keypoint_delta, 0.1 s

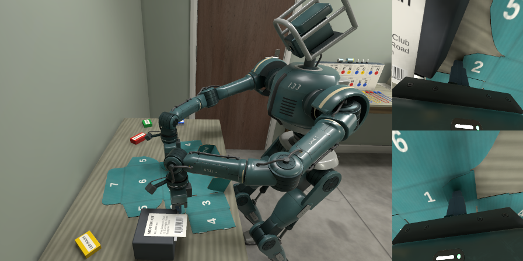R -97 614 794, 0 100 -1, -19 1 98, 0. L -45 622 532, 2 100 -10, -20 10 98, 0. Base. Camera 635, 1 49 87, 100 -2 0

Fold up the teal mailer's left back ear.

R499518499502500502502500502 L497500507500500502500500502 B500500500
